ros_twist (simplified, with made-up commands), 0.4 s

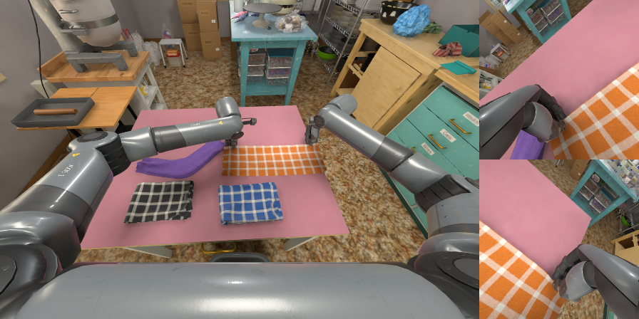R 614 -327 143, -32 -3 -95, 95 4 -32, 0, tips 17 44 121, 24 57 124, 6 57 124, -13 57 121. L 599 26 142, -32 -1 -95, -94 -5 32, 0, tips 16 -43 121, 24 -57 124, 6 -57 124, -13 -57 121. Base. Head 0 54. Camera 123 0 695, 58 0 -81, 0 -100 0

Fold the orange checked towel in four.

right_twist: {linear: {x: -0.008, y: 0.000, z: 0.006}, angular: {x: 0.00, y: 0.00, z: 0.00}}
right_gripper: {position: 0.019}
right_thumb: {thumb_x: -0.001, thumb_y: -0.020, thumb_z: 0.003}
right_index: {index_x: 0.002, index_y: 0.016, index_z: 0.002}
right_middle: {middle_x: 0.000, middle_y: 0.016, middle_z: 0.001}
right_ring: {ring_x: -0.001, ring_y: 0.012, ring_z: 0.000}
left_twist: {linear: {x: -0.008, y: 0.001, z: 0.006}, angular: {x: 0.00, y: 0.00, z: 0.00}}
left_gripper: {position: 0.020}
left_thumb: {thumb_x: 0.000, thumb_y: 0.019, thumb_z: 0.003}
left_index: {index_x: 0.002, index_y: -0.016, index_z: 0.001}
left_middle: {middle_x: 0.000, middle_y: -0.015, middle_z: 0.001}
left_ring: {ring_x: 0.001, ring_y: -0.011, ring_z: 0.000}
cmd_vel: {linear: {x: 0.000, y: 0.000}, angular: {z: 0.000}}
head: {pan: 0.00, tilt: 0.00}
